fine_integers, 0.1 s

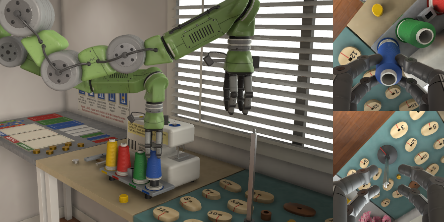R 464 -588 391, 0 0 -100, 66 75 0, 30, tips 19 -23 147, 18 23 146, -18 23 146, -18 -23 146. L 493 -226 166, 0 0 -100, 71 70 0, 18, tips 19 17 145, 18 -17 145, -18 -17 146, -18 18 145. Base. Camera -361 -1198 606, 67 71 -22, 73 -68 1
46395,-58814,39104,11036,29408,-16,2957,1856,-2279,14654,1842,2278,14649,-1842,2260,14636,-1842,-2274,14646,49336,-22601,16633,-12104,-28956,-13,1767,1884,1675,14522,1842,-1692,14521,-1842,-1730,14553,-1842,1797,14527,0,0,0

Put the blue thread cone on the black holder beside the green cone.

46396,-58832,39092,11037,29409,-14,2974,1857,-2278,14658,1842,2320,14618,-1842,2249,14641,-1842,-2298,14611,49345,-22585,15430,-12104,-28974,0,261,1808,452,14046,2042,106,13820,-1642,180,13751,-1642,-104,13726,-9,-5,-2
